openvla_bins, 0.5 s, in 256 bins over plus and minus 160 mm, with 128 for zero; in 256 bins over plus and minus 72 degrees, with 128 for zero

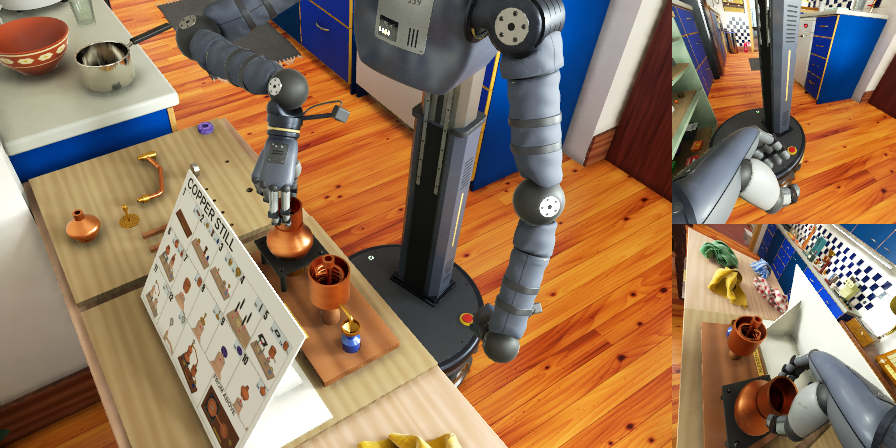R -92 -29 1124, 1 72 69, -23 68 -70, 49, tips 15 13 124, 24 77 126, 6 77 125, -10 43 55, -22 42 51. L 407 247 1429, 55 36 75, 48 60 -64, 37, tips 15 -21 124, 21 -72 126, 4 -73 125, -13 -73 121, -28 -75 109. Base. Camera 1758, 0 -72 -70

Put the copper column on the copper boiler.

127 134 134 128 128 128 91 128 128 128 128 128 128 128 128 128 128 128 128 128 128 128 128 128 128 128 128 128 99 128 128 128 128 128 128 128 128 128 128 128 128 128 128 128 128 128 128
